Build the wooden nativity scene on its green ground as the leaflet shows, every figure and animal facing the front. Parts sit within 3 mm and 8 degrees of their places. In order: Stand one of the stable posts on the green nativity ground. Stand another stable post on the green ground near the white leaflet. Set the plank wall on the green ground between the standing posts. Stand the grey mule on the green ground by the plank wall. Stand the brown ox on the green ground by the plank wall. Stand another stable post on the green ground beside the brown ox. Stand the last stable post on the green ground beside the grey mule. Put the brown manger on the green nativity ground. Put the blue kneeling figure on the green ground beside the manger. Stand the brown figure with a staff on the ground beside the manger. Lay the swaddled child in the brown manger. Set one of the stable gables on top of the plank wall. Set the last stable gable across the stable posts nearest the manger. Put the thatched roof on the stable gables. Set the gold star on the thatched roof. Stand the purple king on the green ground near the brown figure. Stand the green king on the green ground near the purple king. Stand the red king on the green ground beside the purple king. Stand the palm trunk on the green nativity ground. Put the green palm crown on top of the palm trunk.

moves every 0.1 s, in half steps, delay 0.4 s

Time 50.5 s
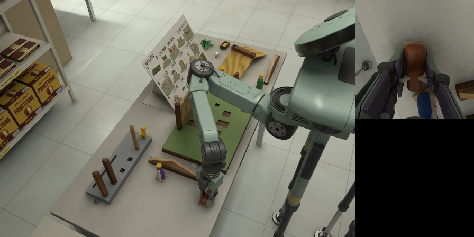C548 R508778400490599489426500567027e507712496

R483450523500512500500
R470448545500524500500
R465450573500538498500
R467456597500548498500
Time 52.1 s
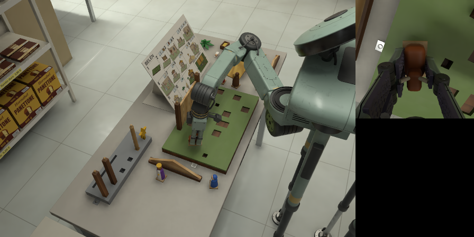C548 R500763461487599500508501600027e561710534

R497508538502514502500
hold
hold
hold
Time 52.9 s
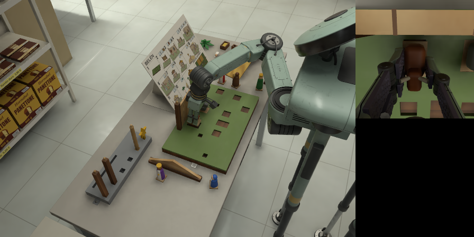C548 R500768490487599506544500590027e582715538

R500520500
R500518500
R500516500
R500512500
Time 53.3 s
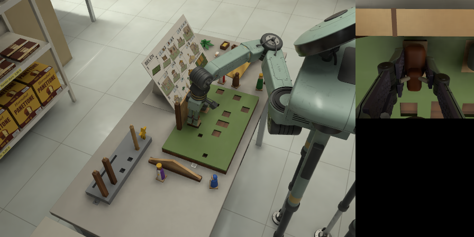C548 R500769490487599505544501590027e582715538

R500508500
hold
hold
R500502498500500500515
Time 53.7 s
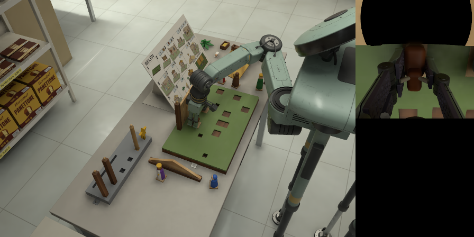C548 R500772490487599505544501590027e582717538

hold
hold
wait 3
R500502500
hold
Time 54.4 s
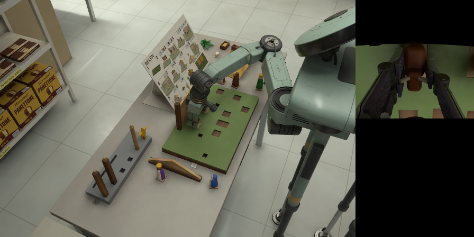C548 R500773490487599505544501590027e582718538

hold
hold
hold
hold
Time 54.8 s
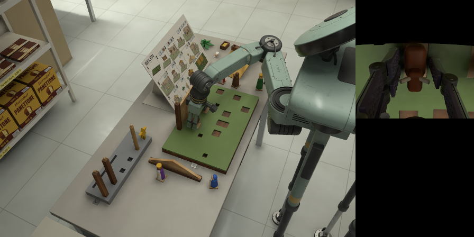C548 R500773490487599505544501590042e582718538

R502478500
R504456500
R504442498
R502442496
R498434494
R493428486502498498500
R485430473
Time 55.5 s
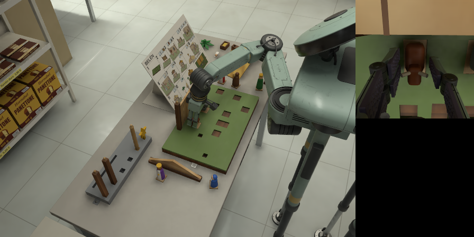C548 R500768490487599505544501590042e583716538

R470438455
R452450436502500500500
R437460420
R427466409
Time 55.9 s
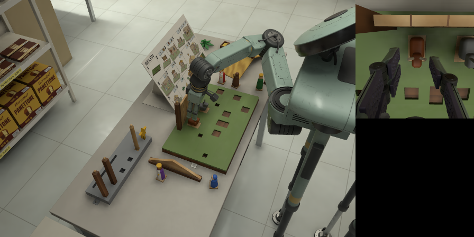C548 R500754488487599505543501590042e581708537

R423472407e380482452
R421476411500500502500e384494448
R417478411e394486438
R417476415
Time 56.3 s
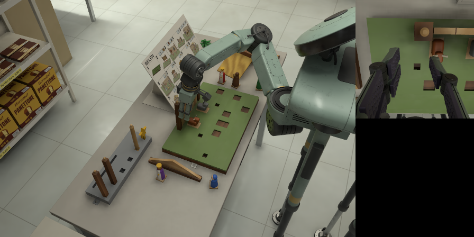C548 R491743475487599507543499590042e564697531

R413474415500500504500e407486421
R411476417e405512421
R409478417e409514413
R409480419500502504500
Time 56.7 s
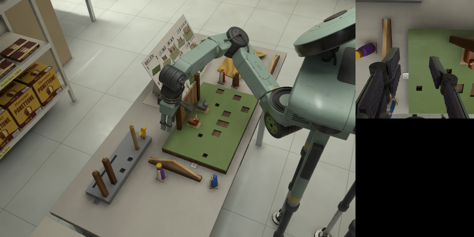C548 R473737456488599507543499590042e539693519

R409478419
R413478421
R417480425
R432484438
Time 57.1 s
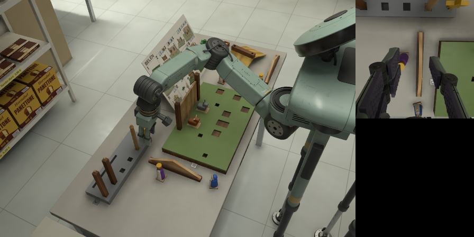C548 R455731437487599507543499590042e518693501

R448490456500500504500
R471494479
R488498494
hold
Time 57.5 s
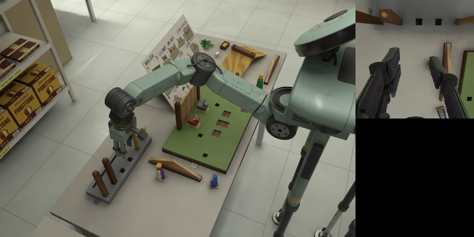C548 R436727420486599507544500590042e505692477

hold
hold
hold
R496488504500500498500
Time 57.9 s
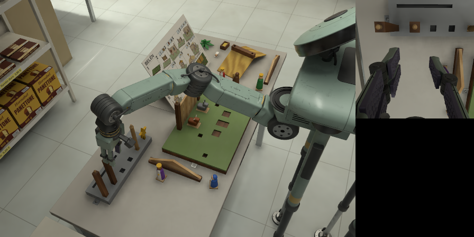C548 R429725413485599507544500590042e502692466

R490478506498500496500
R480484509496500492500
R470500513496500490500
R467512515496500490500
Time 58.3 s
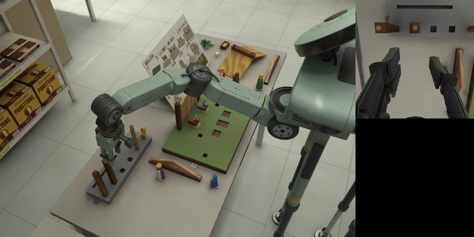C548 R429725413485599507544500590042e502692467

R471518515496500490500
R476536511496500492500
R478560509496500492500
R482578509498500494500
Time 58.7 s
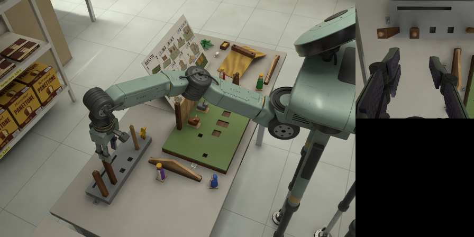C548 R425722415490599505544500590042e501693461

R486584507498500496500
R492574504498500498500
R496558502
R498544500
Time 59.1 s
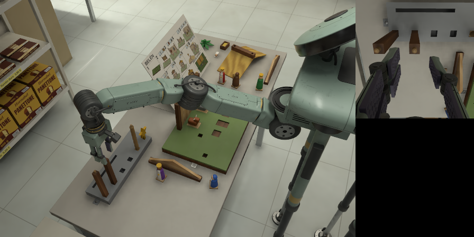C548 R420730418497600501544500590042e498698455

R498536500500500498500
R498530500
R500526500
hold
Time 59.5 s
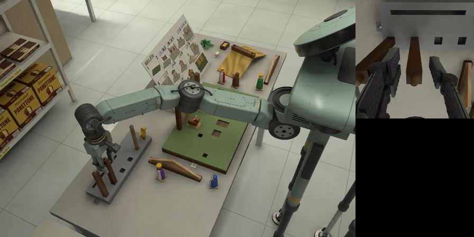C548 R418745419499600500544500590042e496706460

R500504500
hold
R500500500500500500460
R500500500500500500460
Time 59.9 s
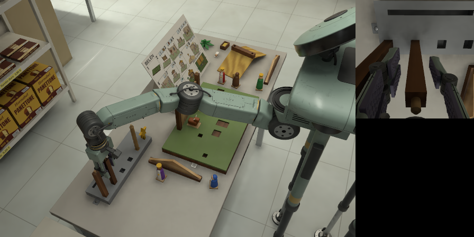C548 R417753419500600500544500590042e495709461

R500500500500500500460
R500500500500500500462
hold
hold
hold
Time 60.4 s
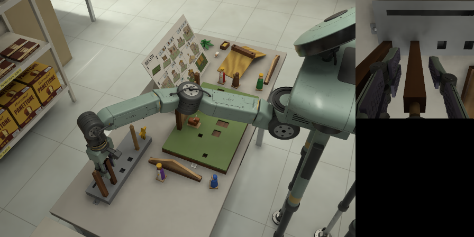C548 R417754419500600500544500590041e495709462

hold
hold
hold
hold
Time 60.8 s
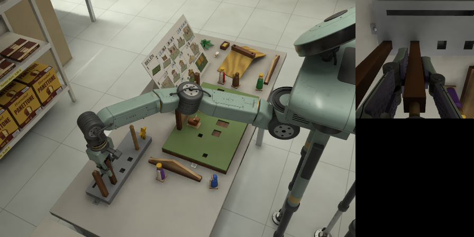C548 R417754419500600500544500590018e495709462

hold
R500476500
R502454500
R506450502
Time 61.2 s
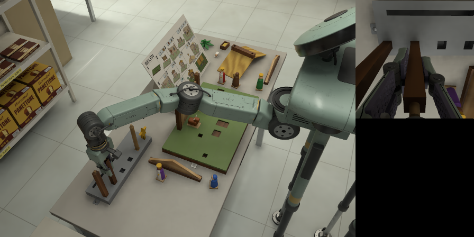C548 R417754419500600500544500590017e495709462

R510460508
R529472521
R551480536
R574484551
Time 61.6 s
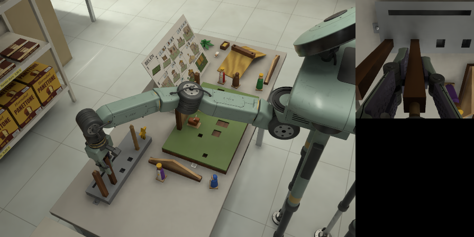C548 R417749419500600500544500590017e495707460

R590488563
R596492567500500498500
R600492566
R600494566
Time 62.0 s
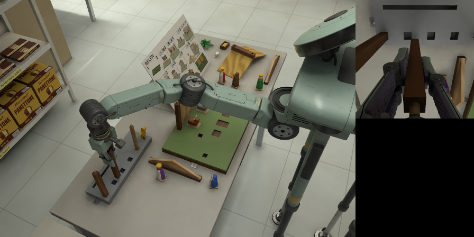C548 R424742423499600500544500590017e498703469

R602496566
R600500564
R602502564
R604504562
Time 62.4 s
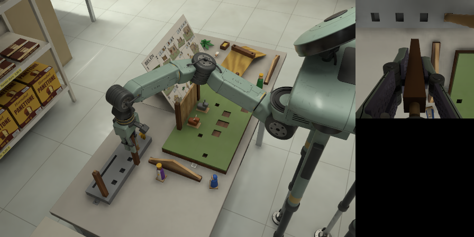C548 R443740437499600500544500590017e510701494

R604506562
R602510560500500496500
R602512560e604500554
R600514558e614488544
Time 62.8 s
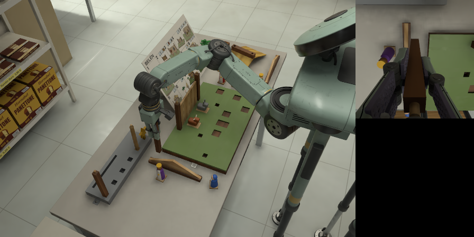C548 R465740450499600500544500590017e526700513

R594514555e609502538
R578514545e589516531
R555510530
R531506517
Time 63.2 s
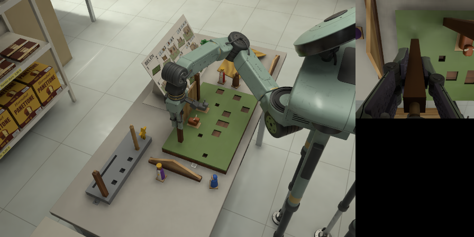C548 R487742463499600500544500590017e547702527

hold
hold
hold
R500508500
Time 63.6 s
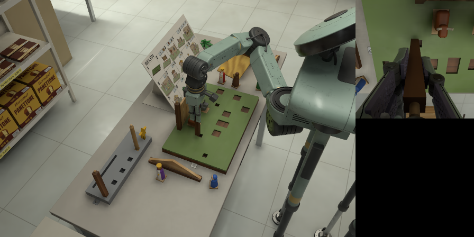C548 R504744473500600500544500590017e567704534

R500514500498500500500
R500518500
R500518500
R500520500
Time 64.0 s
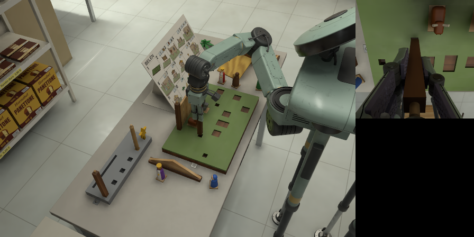C548 R505745474500600500544499590017e568705534

R500520500
R500520500
R500518500
hold
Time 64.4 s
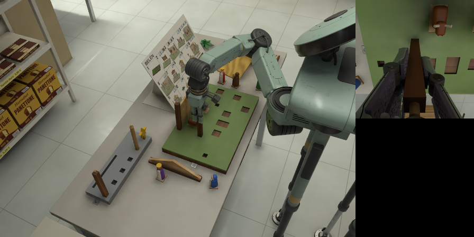C548 R505748474500600500544500590017e568707535

R500502500
hold
hold
R500502500500500500515
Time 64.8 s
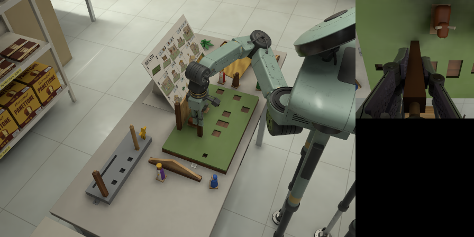C548 R505753474500600500544500590017e568709536

hold
hold
hold
hold
hold
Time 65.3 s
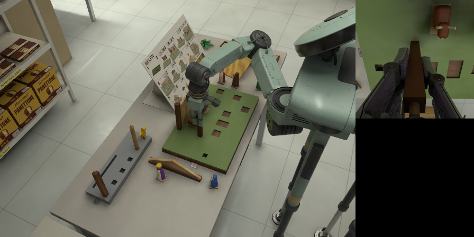C548 R505753474500600500544500590018e568709536

hold
hold
R500484500
R504470496
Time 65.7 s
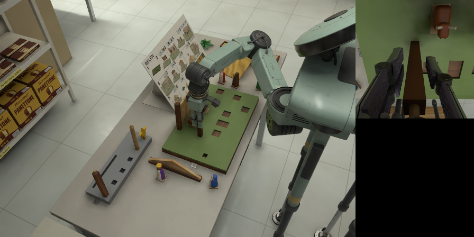C548 R505753474500600500544500590032e568709536

R520468487500502500500
R533474477502504500500
R541476465502504500500
R538478451502504500508
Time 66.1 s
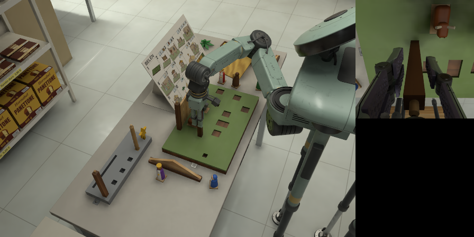C548 R505751474500600500544500590032e568709536

R518482445502504502500
R490484446e459458475
R456482442500502502500e435454464
R428480435500500504500e408462455
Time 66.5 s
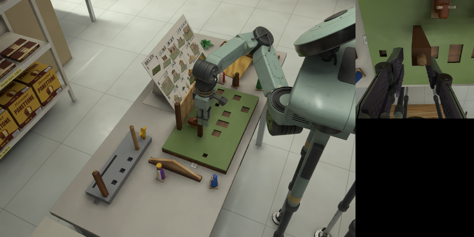C548 R512745467500600501546499589032e569704534

R409480431502498504500e382490452
R404482435500498506500e388498446
R398482434500498506500
R400480436502498506500
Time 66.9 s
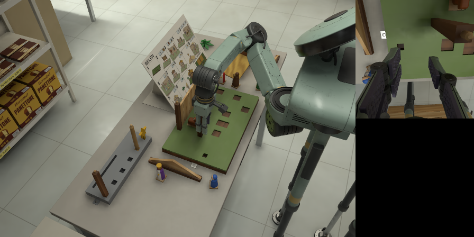C548 R507741455498600502548499588040e561695529

R398480434502498506500e403508427
R400482434502498508500e409518427
R400484434e425504421
R402482436502500506500
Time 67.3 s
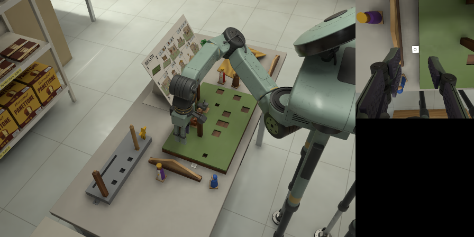C548 R486737441495600504547499589040e537692517

R400482434502498508500
R398482434500498508500
R396482436500498508500
R396484440502498508500
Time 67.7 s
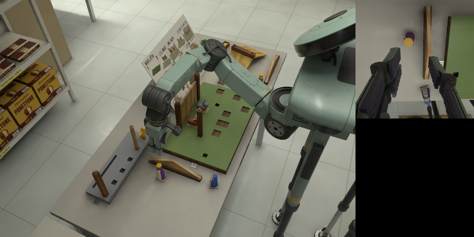C548 R465733426493600505546499589040e518692500

R400484442502498508500
R404486445502498506500
R420488455502498506500
R443492466
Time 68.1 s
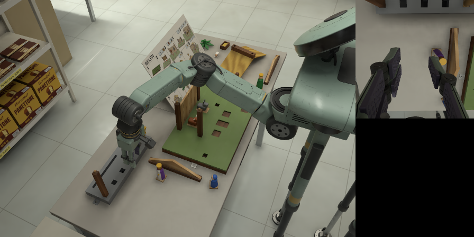C548 R443728412489599506545500589040e507691479

R469496485
R488500498
hold
R498502502500500502500
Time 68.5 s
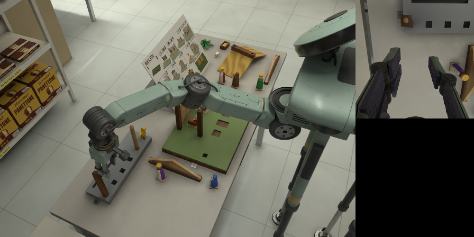C548 R425725401486599507544499590040e500693453

hold
R500500500
R498500500
R490498504
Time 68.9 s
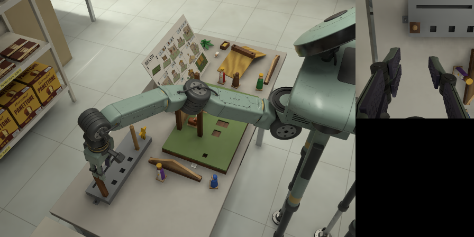C548 R423725400485599508544500590040e500694447

R480502509
R472524513
R467552515
R467572517
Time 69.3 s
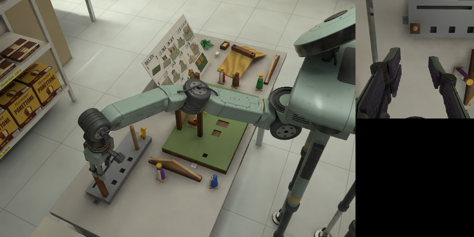C548 R422725400485599507544500590040e500694447

R469580515500500502500
R476572511
R484564509
R492546504
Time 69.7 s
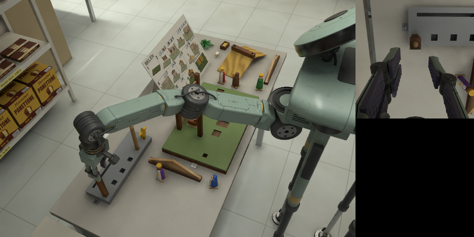C548 R416732403485599508544500590040e498697445

R496536502
R496530502
R498526502
R498514500
